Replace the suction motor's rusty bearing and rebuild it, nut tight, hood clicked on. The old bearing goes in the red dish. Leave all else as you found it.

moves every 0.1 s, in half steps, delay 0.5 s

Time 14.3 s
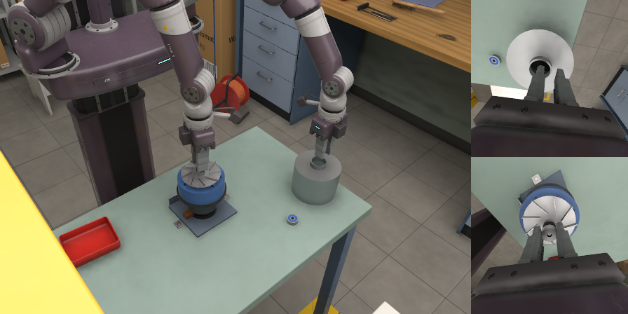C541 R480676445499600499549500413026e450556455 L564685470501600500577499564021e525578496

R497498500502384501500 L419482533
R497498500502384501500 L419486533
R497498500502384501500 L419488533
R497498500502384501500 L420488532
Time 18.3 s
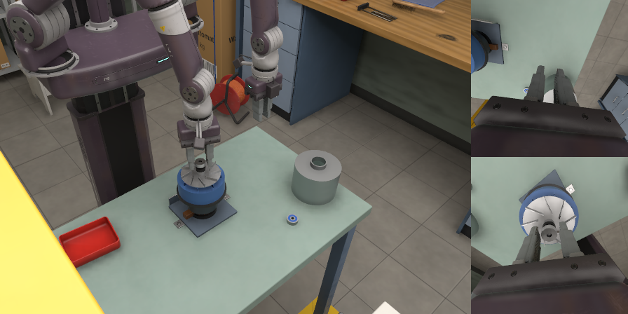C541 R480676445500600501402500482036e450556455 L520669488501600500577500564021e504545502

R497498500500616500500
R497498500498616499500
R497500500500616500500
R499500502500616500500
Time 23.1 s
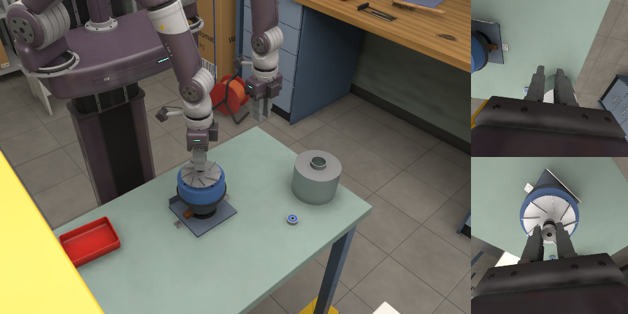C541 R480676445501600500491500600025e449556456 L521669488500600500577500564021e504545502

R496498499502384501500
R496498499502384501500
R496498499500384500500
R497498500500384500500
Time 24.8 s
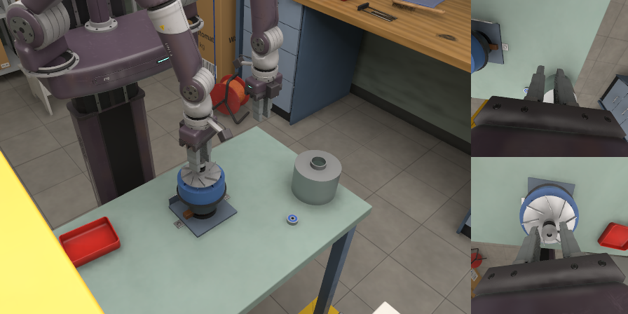C541 R480675445500600500448500415036e449556456 L520669488501600500577500564021e504545502

R497500500497616500500
R499498502498616499500
R497498500500616500500
R497498500500616500500
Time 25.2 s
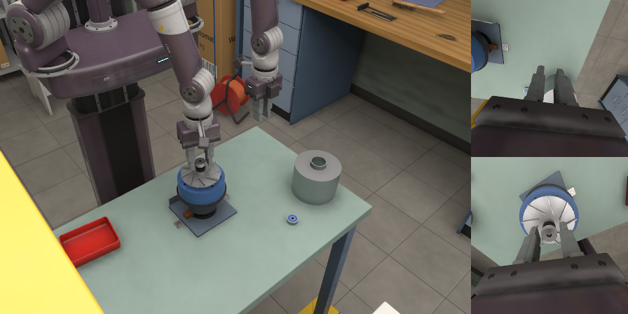C541 R480675445500600501404500472036e449556455 L521669488501600500577500564021e504545502

R497498500500616500500
R497498500500614500500
R497498500499614502500
R497498500499616502500
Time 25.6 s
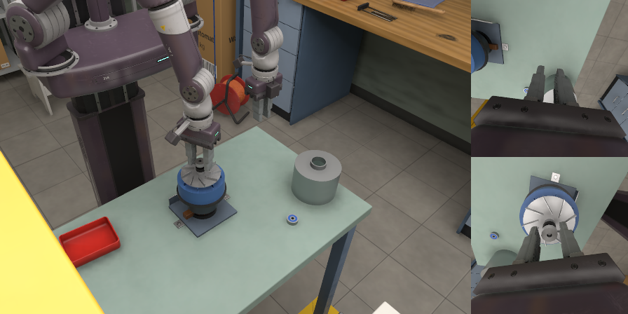C541 R480676445500600500410500543036e450556455 L521669488501600500577500564021e504545502

R497498500500616500500
R497498500498614499500
R497500500498614499500
R497500500500616500500
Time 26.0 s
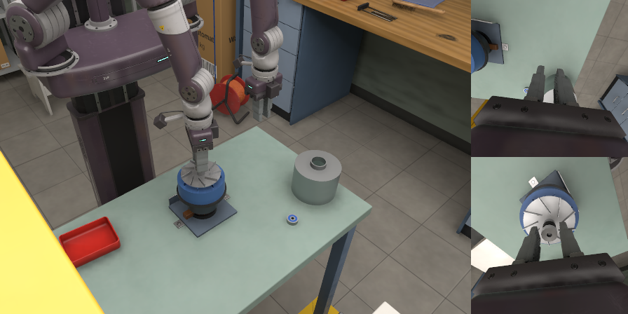C541 R480675445501600501482500598036e449556455 L520669488501600500577500564021e504545502

R497498500500616500500
R499498502500616500500
R499498502498616499500
R497498500498616499500
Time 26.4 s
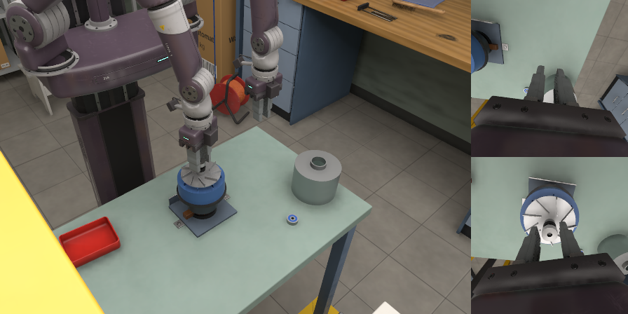C541 R480675445500600500561500580036e449556455 L520669488501600500577500564021e504545502

R497498500500614500500
R497498500500614500500
R497498500500616500500
R497498500497616500500
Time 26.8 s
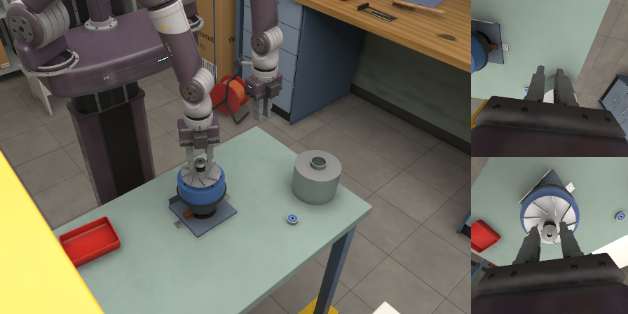C541 R480676445500600500600500508036e449556456 L520669488501600500577500564021e504545502

R497498500497614500500
R499498502500608500500
R497498500500570500500
R497500500
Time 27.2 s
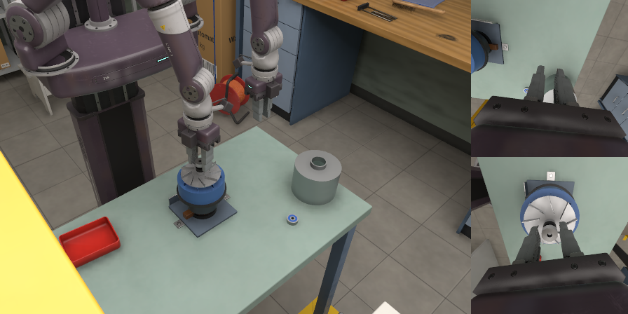C541 R480675445500600500573500432036e449556456 L520669488501600500577500564021e504545502

R496500502500504500500
R496498502500500500464
R497498500
hold
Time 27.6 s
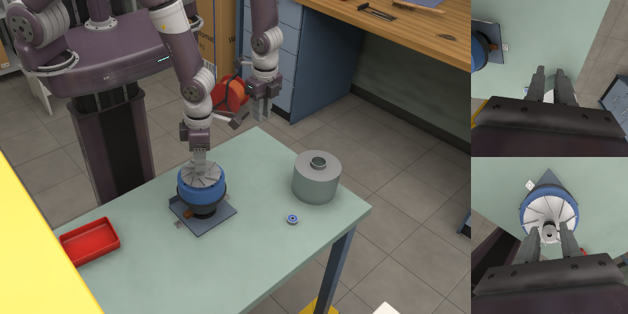C541 R480675445499600500500500400036e449556456 L520669488501600500577500564021e504545502

hold
R497498500500492500500
R497498500500452500500
R497498500501410498500
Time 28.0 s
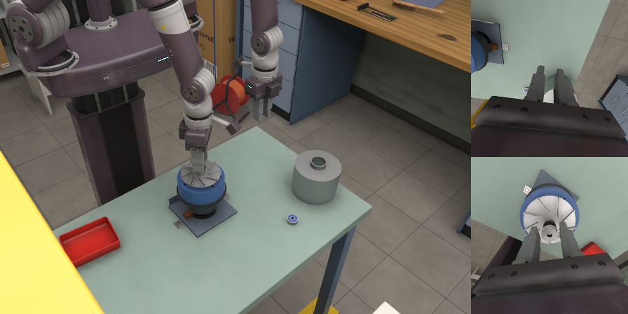C541 R480675445499600500488500401034e449556456 L520669488501600500577500564021e504545502

R497498500501390498500
R499498502501386498500
R499498502501384498500
R499498502501384498500
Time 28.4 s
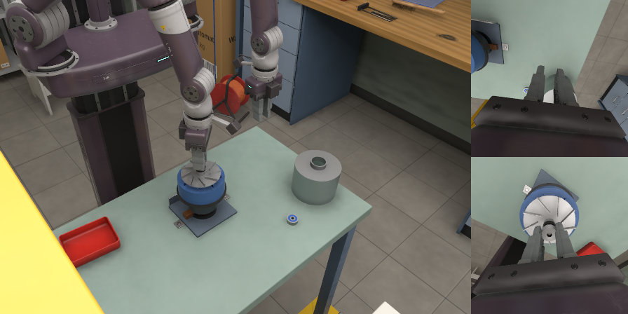C541 R480675445499600500490500401024e449556456 L520669488501600500577500564021e504545502

R499498502503386500500
R499498502503386500500
R499498502503384500500
R499498502502384501500
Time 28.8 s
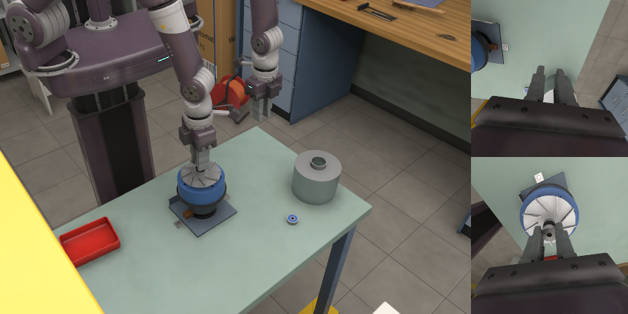C541 R480675445500600499558500418024e449556456 L520669488501600500577500564021e504545502

R497498500502384501500
R496498502502384501500
R496498502502384501500
R496498502502384501500
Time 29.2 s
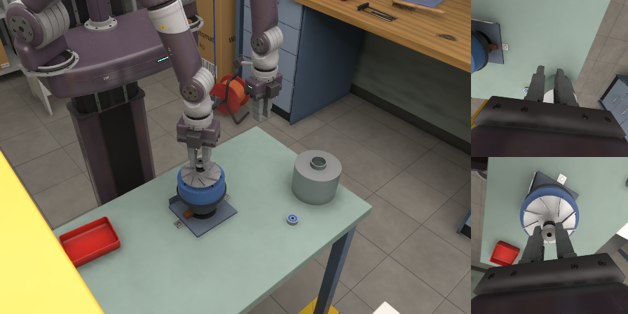C541 R480675445500600499599500488024e449556456 L520669488501600500577500564021e504545502

R496498502502386501500
R496498502502386501500
R496498502502384501500
R496498502502384501500
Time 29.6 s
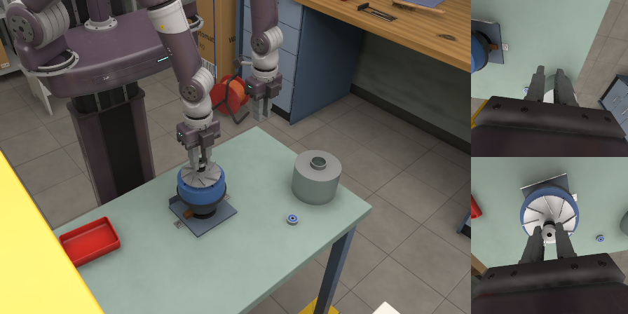C541 R480675445501600499575500566024e449556456 L520669488501600500577500564021e504545502

R496498502502384501500
R497498500502384501500
R497498500502384501500
R497498500502384501500
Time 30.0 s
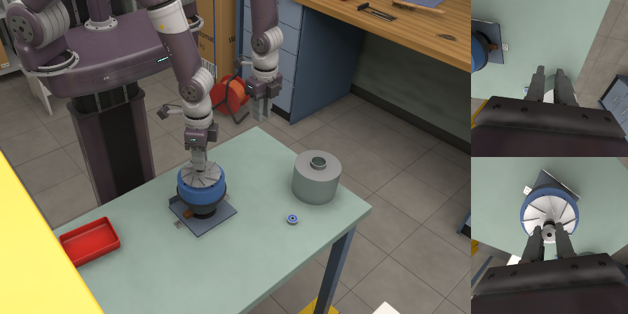C541 R480675445501600500502500600024e449556456 L521669488501600500577500564021e504545502

R497498500502384501500
R497498500500384503500
R497498500500384503500
R497498500500384500500
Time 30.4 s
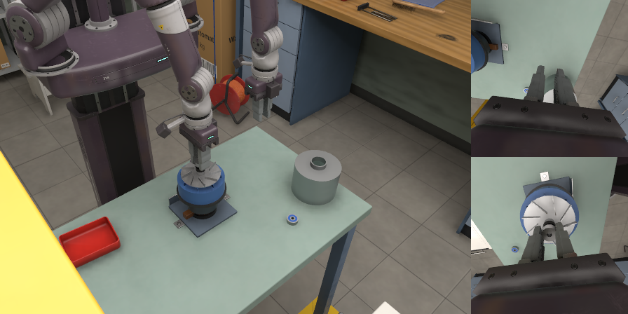C541 R480675445501600500427501568024e449556456 L520669488501600500577500564021e504545502

R497498500500386500500
R497498500500392500512
R497498500500430500500
hold
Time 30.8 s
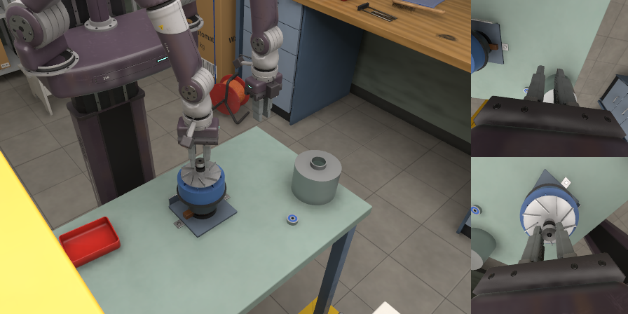C541 R480675445500600500400500492024e449556456 L520669488501600500577500564021e504546502

hold
hold
R497498500500500500500
hold
